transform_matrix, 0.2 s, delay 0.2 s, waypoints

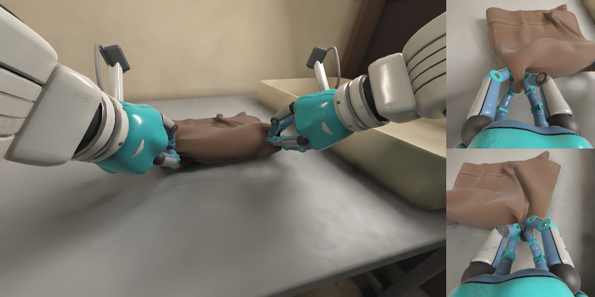R 426 -152 848, 70 34 -63, -26 -70 -67, 3, tips 0 -3 123, 14 0 123, 0 14 123, -5 0 127. L 407 45 849, 73 -23 -65, 37 -66 65, 6, tips 0 8 123, 14 0 123, 0 -12 123, -8 0 123. Base. Head -9 32. Camera 166 -14 993, 84 -13 -52, -15 -99 0
right matrix: 0.665 -0.264 0.699 0.426 -0.632 -0.698 0.337 -0.152 0.399 -0.666 -0.630 0.848; gripper: 0.003; thumb: 0.000 -0.003 0.123; index: 0.014 0.000 0.123; middle: 0.000 0.014 0.123; ring: -0.005 0.000 0.127
left matrix: 0.579 0.369 0.727 0.407 0.712 -0.664 -0.230 0.045 0.398 0.650 -0.647 0.849; gripper: 0.006; thumb: 0.000 0.008 0.123; index: 0.014 0.000 0.123; middle: 0.000 -0.012 0.123; ring: -0.008 0.000 0.123
base: 0.000 0.000 0.000
head: -0.151 0.551

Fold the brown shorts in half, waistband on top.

right matrix: 0.663 -0.275 0.697 0.425 -0.632 -0.704 0.323 -0.158 0.402 -0.655 -0.641 0.850; gripper: 0.077; thumb: 0.000 -0.044 0.123; index: 0.045 0.000 0.123; middle: 0.000 0.046 0.123; ring: -0.044 0.000 0.122
left matrix: 0.579 0.370 0.727 0.405 0.712 -0.664 -0.229 0.050 0.397 0.650 -0.648 0.849; gripper: 0.075; thumb: 0.000 0.045 0.123; index: 0.043 0.000 0.123; middle: 0.000 -0.043 0.123; ring: -0.043 0.000 0.123
base: 0.000 0.000 0.001
